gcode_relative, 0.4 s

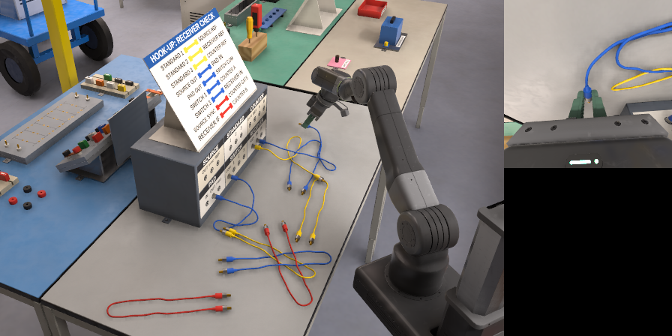R 817 -98 44, 36 30 -88, -64 77 0, 14. Camera -656 863 1136, 72 -36 -60, -44 -90 0

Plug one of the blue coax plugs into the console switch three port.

G91 G1 X-63.9 Y49.1 Z27.2 A0.0 B0.0 C0.0 S0.0
